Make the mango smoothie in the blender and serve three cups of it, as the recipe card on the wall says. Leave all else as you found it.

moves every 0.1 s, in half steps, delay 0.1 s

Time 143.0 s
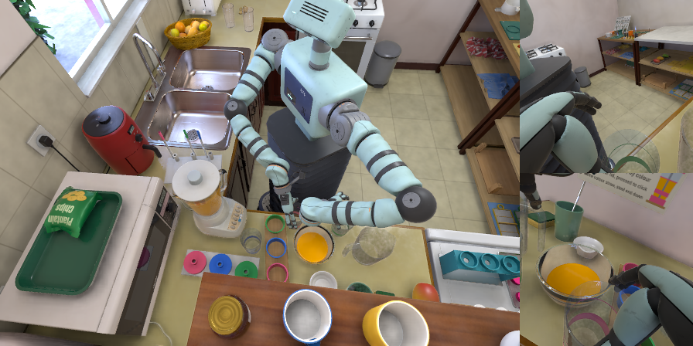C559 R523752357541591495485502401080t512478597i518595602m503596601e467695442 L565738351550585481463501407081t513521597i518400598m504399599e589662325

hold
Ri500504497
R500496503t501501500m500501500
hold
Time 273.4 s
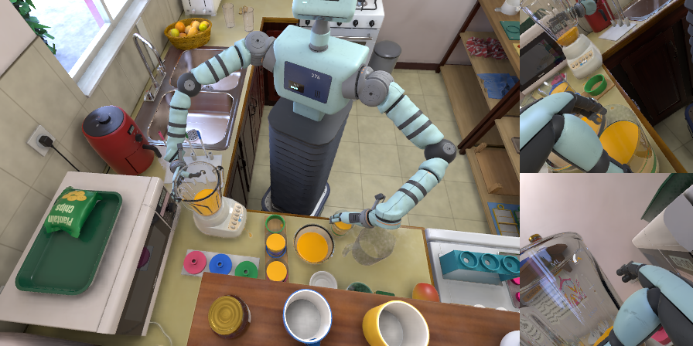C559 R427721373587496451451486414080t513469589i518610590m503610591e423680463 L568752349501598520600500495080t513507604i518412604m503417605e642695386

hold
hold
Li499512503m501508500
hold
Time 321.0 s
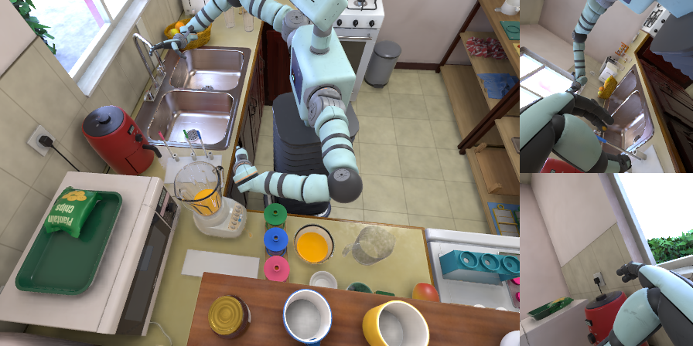C559 R390688517513519403408465481080t513469589i518610590m503610591e468654572 L470713398477591535509538408041t513487604i520434605m506434605e547658337

L438470603486532496500
L433480603485526495500
L426486600481522493500
L420496593478520490500
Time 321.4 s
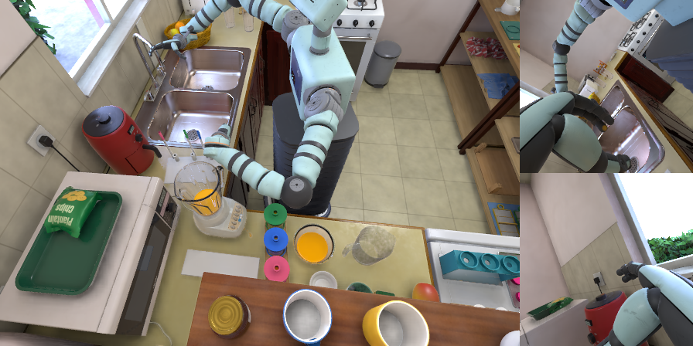C559 R390688517513519403408465481080t513469589i518610590m503610591e468654572 L456708420489595529488528405041t513487604i520434605m506434605e518673341

L418508585477516489500
L416518573477510489500
L417528558478506490500
L420534546480506491500
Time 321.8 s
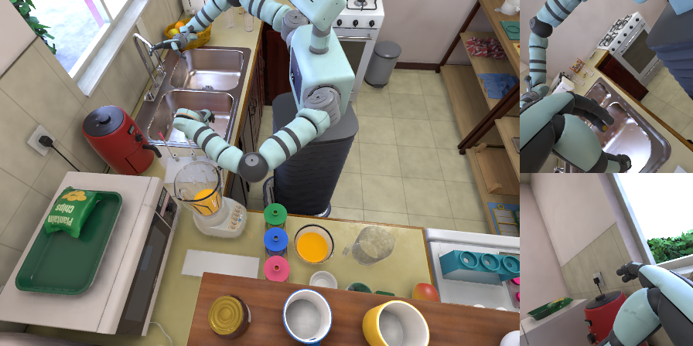C559 R390688517513519403408465481080t513469589i518610590m503610591e468654572 L437711437502599513479513403041t513487604i520434605m506434605e488673361

L431534534482504491500
L442530524486502493500
L460524514491500496500
L477514507494500499500
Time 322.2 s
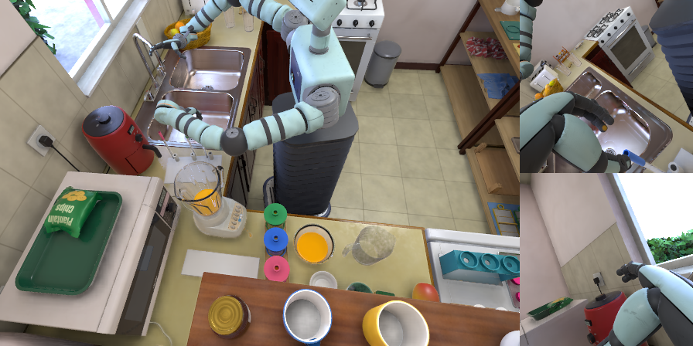C559 R390688518513519403408465481080t513469589i518610590m503610591e468654572 L423718445510599499476502403041t513487604i520434605m506434605e473671384

L490506498
hold
hold
L504498497
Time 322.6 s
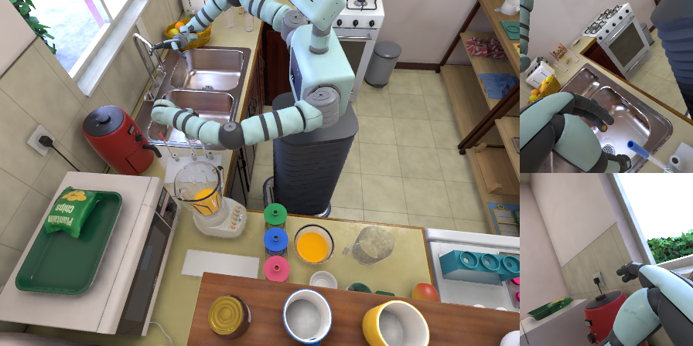C559 R390688518513519403408465481080t513469589i518610590m503610591e468654572 L420720445510599497476500403041t513487604i520434605m506434605e471671390

hold
hold
hold
L506498496
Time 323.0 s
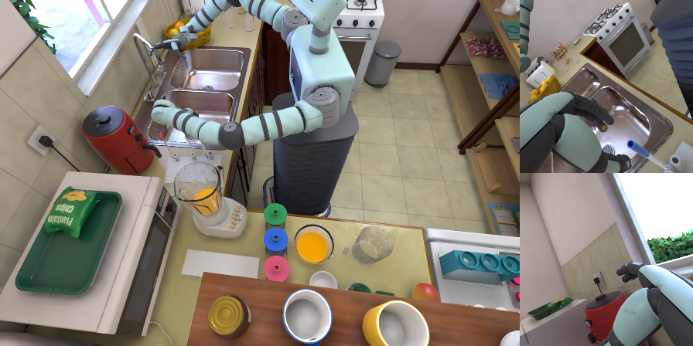C559 R390688517513519403408465481080t513469589i518610590m503610591e468654572 L420720445510599497476500403041t513487604i520434605m506434605e471671390

hold
hold
hold
hold
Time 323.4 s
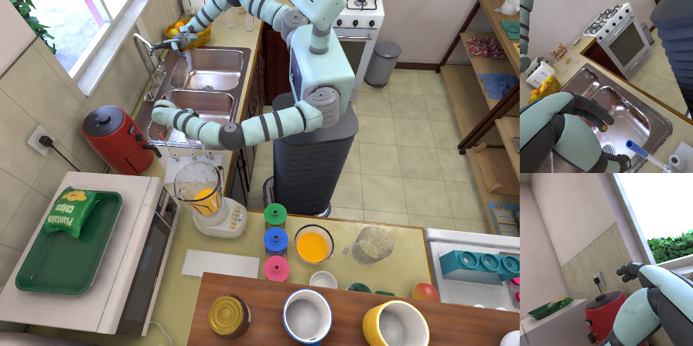C559 R390688517513519403408465481080t513469589i518610590m503610591e468654572 L420720445510599498476500403041t513487604i520434605m506434605e471671390

L505504498t500495500i500505500m499504500
L505514498
L506526496m500504500
L509534495t500496500i500501500m500501500
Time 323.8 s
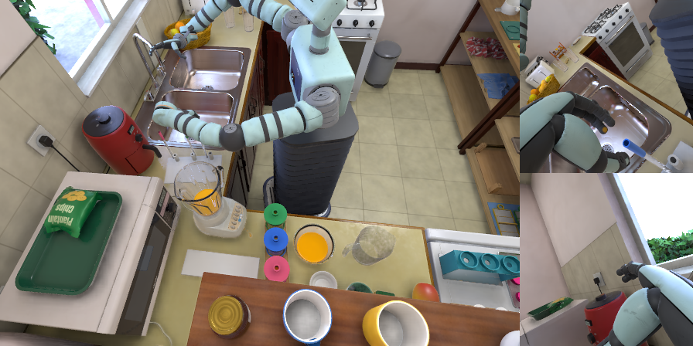C559 R390688518513519403408465481080t513469589i518610590m503610591e468654572 L421723445510599498476500403033t513484604i520438605m505438605e471672390

L509536495t500499500i500501500m500501500
L508534497t500497499i500502500m500501500
L508532497t501491498i500505499m500505499
L508530497t500498500i500500501m500501500
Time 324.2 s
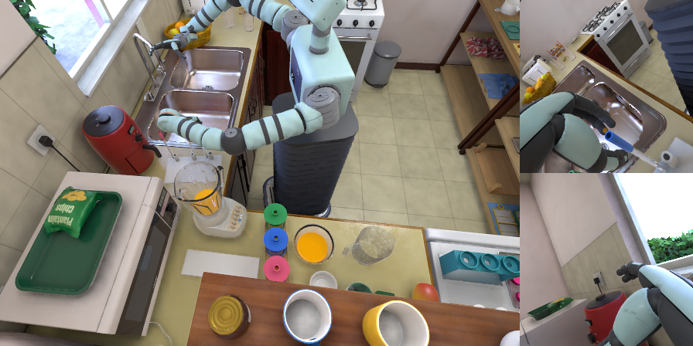C559 R390688517513519403408465481080t513469589i518610590m503610591e468654572 L422731445510599498476500403029t513481604i520440605m505439605e472677389

L505520498t500503501i500498501m500499501
L505512498m500498501
Li500499500
hold
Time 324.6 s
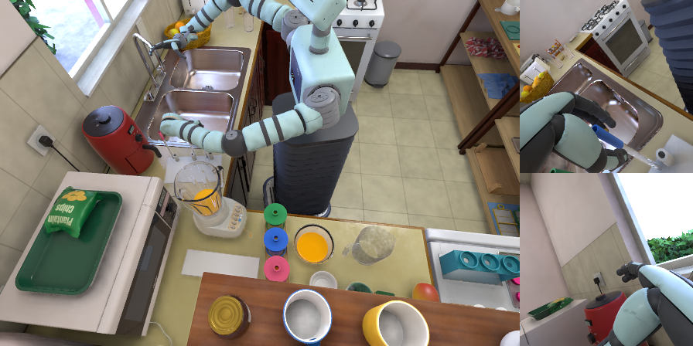C559 R390688518513519403408465481080t513469589i518610590m503610591e468654572 L422736445510599498476500403029t513481604i520439606m505440605e472680389

hold
hold
hold
L504496497
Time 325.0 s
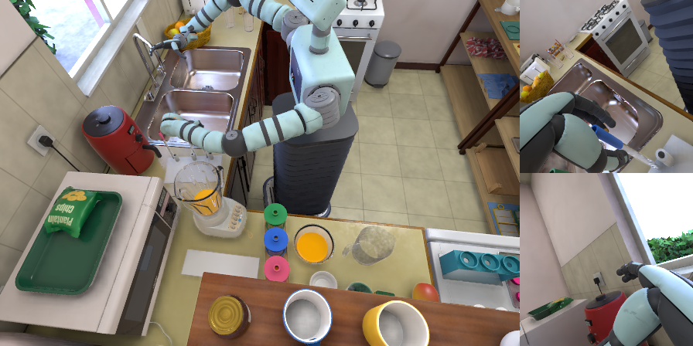C559 R390688518513519403408465481080t513469589i518610590m503610591e468654572 L422736445510599498476500403030t513482605i520439606m505440605e472680389

hold
hold
Lt500496500i500504500m500503500
Lt500494500i500506500m500505500
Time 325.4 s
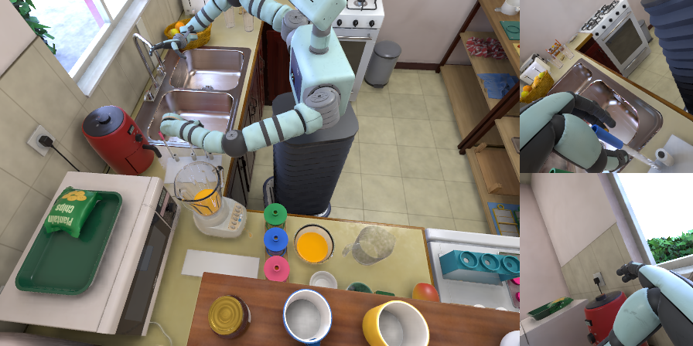C559 R390688518513519403408465481080t513469589i518610590m503610591e468654572 L422736445510599498476500403030t513482605i520439606m505440605e472680389

Li500506500m500505500
Lt500495500i500506500m500505500
Lt500496500i500506500m500505500
Lt500496500i500506500m500505500
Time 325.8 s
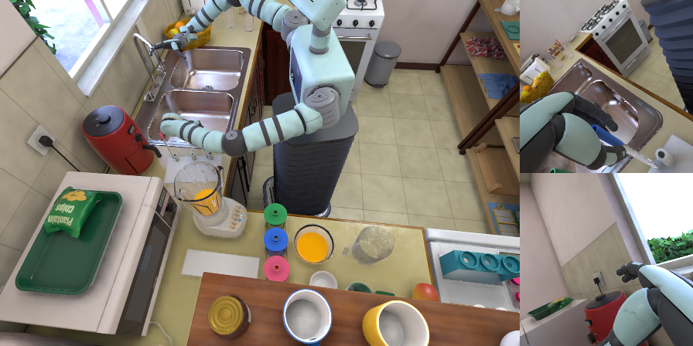C559 R390688518513519403408465481080t513469589i518610590m503610591e468654572 L422736445510599498476500403017t513476605i520447606m505446605e472680389

Lt500495500i500506500m500505500
Lt500495500i500506500m500505500
Lt500495500i500507500m500505500
Lt500495500m500505500
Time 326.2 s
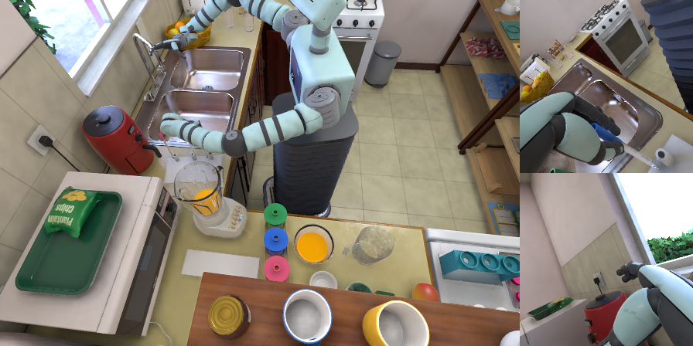C559 R390688518513519403408465481080t513469589i518610590m503610591e468654572 L422736445510599498476500403006t513471605i520453606m505451605e472680389

Lt500498499i499503499m500501499
Lt500493497i499503498m500502498
Lt501489495i498504497m500504497
Lt501490496i499504498
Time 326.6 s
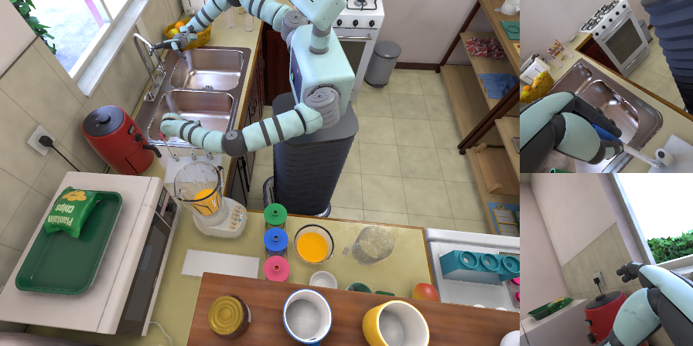C559 R390688518513519403408465481080t513469589i518610590m503610591e468654572 L422736445510599498476500403003t513470604i520456606m505452605e472680389

Lt501493498i499503499m500504499
Lm499504498
hold
hold
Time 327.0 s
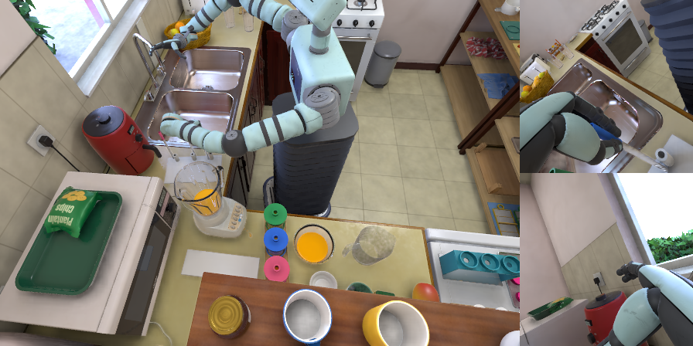C559 R390688517513519403408465481080t513469589i518610590m503610591e468654572 L422736445510599498476500403003t513469604i520455605m505452605e472680389

hold
Lm500503499
Lt500494498
Lt499494498
